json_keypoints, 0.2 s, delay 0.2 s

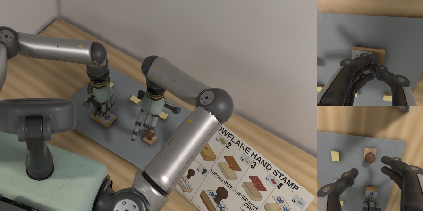R 540 -156 126, -1 0 -100, -100 6 1, 47, tips 0 -34 145, 23 31 147, 0 31 147, -23 103 129. L 565 37 62, -1 -9 -100, 25 96 -9, 0, tips 0 9 143, 23 7 142, 0 -3 147, -23 6 142. Base. Camera -543 -383 1603, 61 12 -78, 32 -94 10
{"right": {"points": [541.1, -156.4, 246.4, 573.4, -158.4, 126.0, 506.5, -154.5, 126.7], "thumb": [0.0, -33.7, 144.8], "index": [23.0, 31.3, 146.5], "middle": [0.0, 31.1, 146.8], "ring": [-23.0, 103.0, 128.7]}, "left": {"points": [565.6, 47.9, 181.3, 567.2, 47.1, 60.9, 562.2, 27.9, 62.6], "thumb": [0.0, 9.2, 143.3], "index": [23.0, 7.1, 142.2], "middle": [0.0, -3.5, 146.8], "ring": [-23.0, 6.0, 142.4]}, "base": [0.0, 0.0, 0.000]}

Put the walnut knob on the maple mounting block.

{"right": {"points": [541.9, -154.8, 203.3, 574.6, -156.6, 83.0, 507.0, -152.7, 83.6], "index": [23.0, 31.1, 146.7], "middle": [0.0, 31.5, 146.8], "ring": [-23.0, 102.9, 128.8]}, "left": {"points": [565.7, 47.8, 179.5, 567.2, 47.2, 59.1, 562.2, 27.9, 60.8], "thumb": [0.0, 10.9, 143.2], "index": [23.0, 3.2, 143.0], "middle": [0.0, -3.8, 146.0], "ring": [-23.0, 3.4, 143.2]}, "base": [0.0, 0.2, 0.000]}
